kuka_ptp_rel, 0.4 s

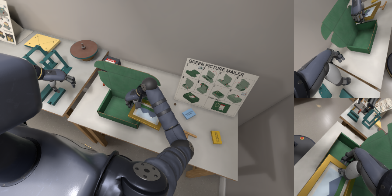R joints 35 23 -44 102 62 -90 -36, 438 -58 146, -6 -17 -98, 1 99 -17, 15, tips 16 32 124, 21 62 125, 4 62 125, -12 60 121, -28 58 109. L joints 5 99 -30 129 85 -28 -5, 386 318 221, -1 0 -100, -76 65 0, 64, tips 15 -7 125, 23 -86 125, 6 -86 125, -10 -40 66, -22 -39 60. Torso joints 809. Base. Camera 81 -221 885, 51 13 -85, 32 -95 4

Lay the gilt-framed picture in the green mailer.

R: PTP_REL {A1 3.74, A2 -11.62, A3 -5.11, A4 -8.14, A5 -3.62, A6 0.99, A7 0.05}
R: GRIP(0.0)
L: PTP_REL {A1 0.01, A2 -0.06, A3 0.06, A4 0.03, A5 -0.10, A6 -0.10, A7 0.11}
L: GRIP(63.5)
